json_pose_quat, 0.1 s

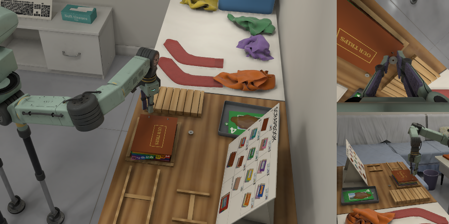R 625 332 113, 0 0 -100, -77 64 0, 19. Base. Camera 1116 -771 1191, -25 69 -68, 93 36 1
{"arm": {"position": [0.625, 0.332, 0.113], "rotation": [0.000, 0.424, -0.906, -0.001], "gripper": 0.019}, "base": [0.000, 0.000, 0.000]}

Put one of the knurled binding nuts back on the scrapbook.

{"arm": {"position": [0.625, 0.332, 0.105], "gripper": 0.010}}
